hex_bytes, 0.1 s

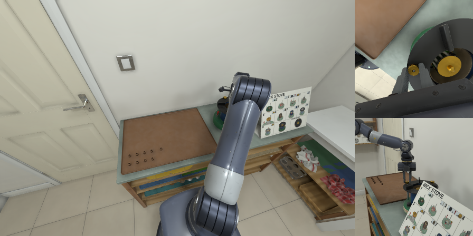R 337 557 615, 0 100 -1, 24 1 97, 25. Base. Head -16 45. Camera 747, 0 71 70, 100 0 0

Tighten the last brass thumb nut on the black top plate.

8008008008007FAABBFFF800800800800800
